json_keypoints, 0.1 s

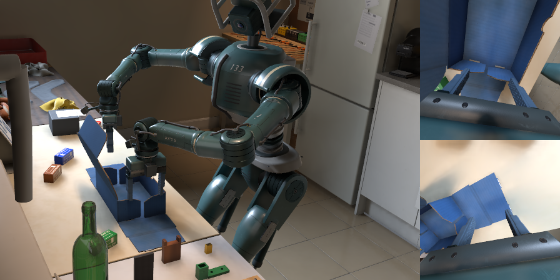R 434 -243 851, 5 20 -98, -27 -94 -21, 66. L 447 118 847, 0 -1 -100, -100 2 0, 87. Base. Camera 989 1399 1602, -47 -80 -38, -87 48 6
{"right": {"points": [428.6, -267.7, 968.5, 446.0, -202.7, 860.2, 422.9, -283.8, 842.2]}, "left": {"points": [446.5, 118.9, 967.4, 393.2, 119.1, 847.3, 500.3, 116.9, 847.6]}, "base": [0.0, 0.0, 0.000]}

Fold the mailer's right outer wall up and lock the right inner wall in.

{"right": {"points": [439.3, -266.5, 930.3, 439.6, -208.3, 816.9, 436.7, -293.8, 805.8]}, "left": {"points": [446.8, 119.7, 952.5, 392.4, 120.0, 832.8, 500.1, 118.1, 832.3]}, "base": [-0.1, -0.1, 0.000]}
